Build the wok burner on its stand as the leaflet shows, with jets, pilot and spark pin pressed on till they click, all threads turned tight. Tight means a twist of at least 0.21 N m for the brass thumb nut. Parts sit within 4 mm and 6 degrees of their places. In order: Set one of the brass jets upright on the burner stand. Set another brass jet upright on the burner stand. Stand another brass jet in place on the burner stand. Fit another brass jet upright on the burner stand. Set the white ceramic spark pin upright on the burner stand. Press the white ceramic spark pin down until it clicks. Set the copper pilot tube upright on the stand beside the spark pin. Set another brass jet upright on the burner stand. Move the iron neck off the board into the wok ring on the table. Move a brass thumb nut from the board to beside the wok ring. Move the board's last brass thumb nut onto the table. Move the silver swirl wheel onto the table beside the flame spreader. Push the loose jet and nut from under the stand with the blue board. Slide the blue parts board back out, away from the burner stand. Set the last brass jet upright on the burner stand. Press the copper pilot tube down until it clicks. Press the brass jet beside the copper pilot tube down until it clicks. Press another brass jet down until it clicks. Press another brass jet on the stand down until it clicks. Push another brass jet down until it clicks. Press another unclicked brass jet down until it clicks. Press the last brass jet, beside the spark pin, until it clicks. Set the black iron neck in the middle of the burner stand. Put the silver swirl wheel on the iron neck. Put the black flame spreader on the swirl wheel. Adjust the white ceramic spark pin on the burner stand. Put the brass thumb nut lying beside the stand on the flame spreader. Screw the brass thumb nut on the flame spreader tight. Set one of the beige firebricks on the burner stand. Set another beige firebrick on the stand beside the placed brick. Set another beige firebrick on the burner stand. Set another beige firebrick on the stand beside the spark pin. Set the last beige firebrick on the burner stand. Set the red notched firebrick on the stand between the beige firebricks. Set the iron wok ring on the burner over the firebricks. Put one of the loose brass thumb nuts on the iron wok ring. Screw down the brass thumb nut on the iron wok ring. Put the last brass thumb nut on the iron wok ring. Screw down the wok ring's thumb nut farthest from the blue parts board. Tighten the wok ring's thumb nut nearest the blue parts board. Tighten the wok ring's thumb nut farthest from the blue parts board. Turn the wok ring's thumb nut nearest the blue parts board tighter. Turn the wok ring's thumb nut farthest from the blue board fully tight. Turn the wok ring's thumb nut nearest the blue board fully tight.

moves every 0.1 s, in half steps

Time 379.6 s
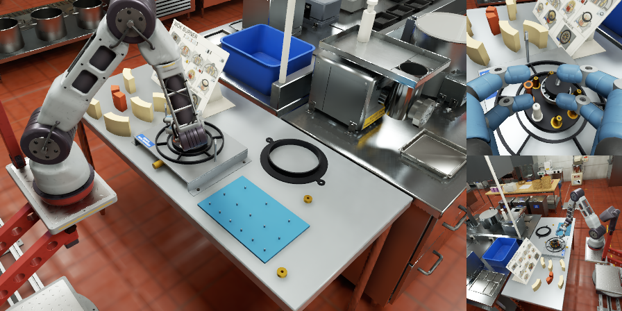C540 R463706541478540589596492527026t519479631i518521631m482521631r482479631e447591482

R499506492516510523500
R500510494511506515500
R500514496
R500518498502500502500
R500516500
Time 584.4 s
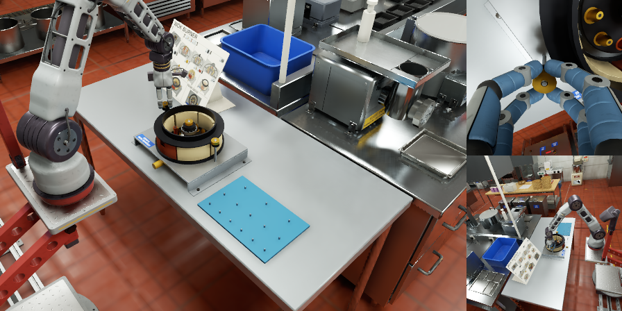C540 R443715579500600500510500400001t518491646i518508646m482509646r482492646e410584523

R500500500500606500500
R500500500500568500500
hold
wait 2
Rt500499500i500501500m500500499r500499500
Rt500496500i500504500m500503500r500496500
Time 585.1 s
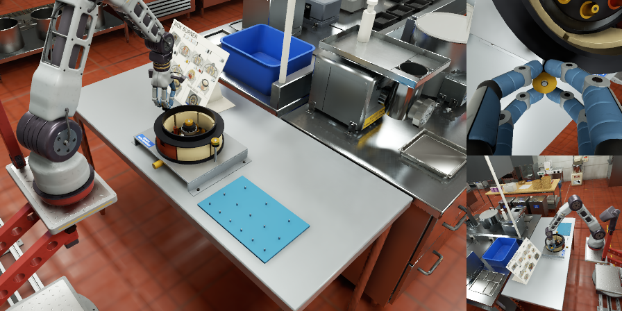C540 R443715579500600500470500405002t518491646i518508646m482510646r482492646e410584523

Rt500493500i500507500m500506500r500493500
Rt500493501i500508501m500507501r500492501
Ri500507501r500494501
hold
Ri500501500m500501500r500499500
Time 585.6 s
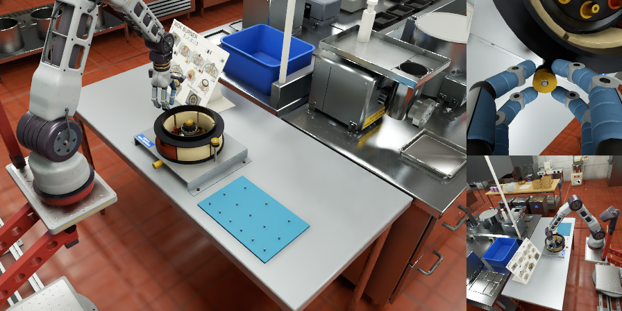C540 R443715579500600500470500405018t518483647i518517647m482517647r482483647e410584523

hold
R500500500500476500500
R500500500500432500500
R500500500500400500500
R500500500500390500500
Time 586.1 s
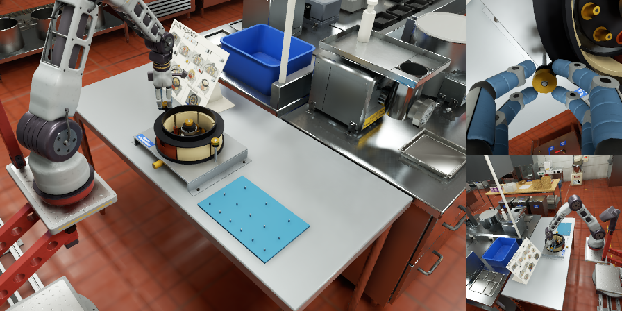C540 R443715579500600500522500402018t518483647i518517647m482517647r482483647e410584523

R500500500500388500500
R500500500500388500500
R500500500500388500500
R500500500500388500500
R500500500500388500500
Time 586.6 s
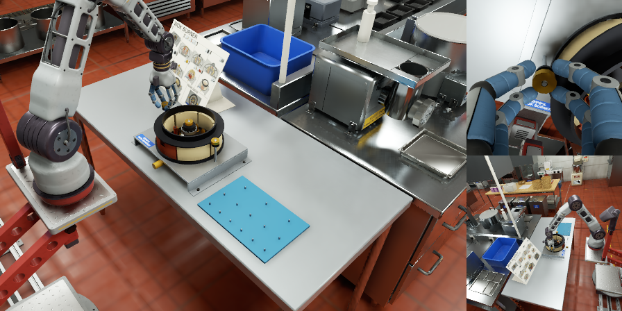C540 R443715579500600500595500469018t518483647i518517647m482517647r482483647e410584523

R500500500500388500500
R500500500500388502500
R500500500500388502500
R500500500502388500500
R500500500502388500500
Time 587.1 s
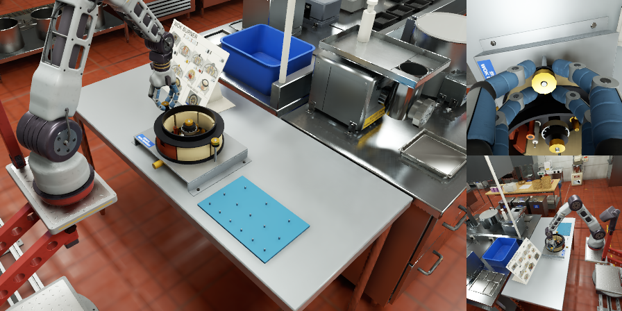C540 R443715579500600500575500566018t518483647i518517647m482517647r482483647e410584523

R500500500500388500500
R500500500500388500500
R500500500500388500500
R500500500500388500500
R500500500500388500500
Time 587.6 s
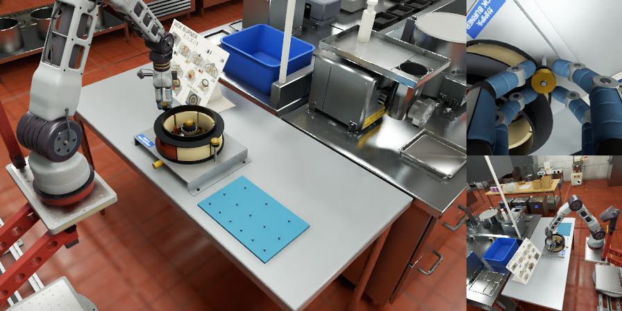C540 R443715579500600500492500600018t518483647i518517647m482517647r482483647e410584523

R500500500500388500500
R500500500500388500500
R500500500500388500500
R500500500500388500500
R500500500500388500500
